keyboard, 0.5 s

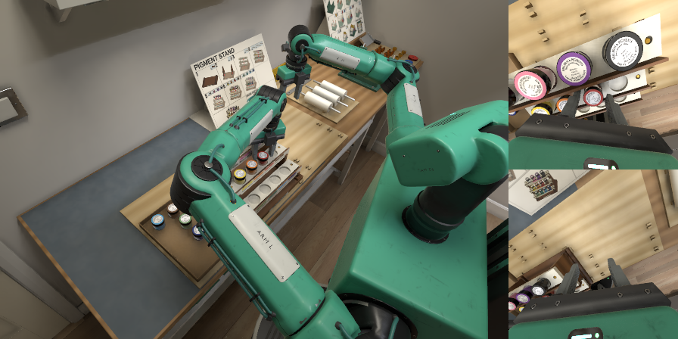R 175 606 909, 0 100 -1, 87 0 50, 56. L 83 683 691, 0 100 0, 94 0 34, 48. Camera 832, 6 74 67, 100 -8 0

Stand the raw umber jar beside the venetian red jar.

R> a68 r19 s71 e4 L> a31 r71 s58
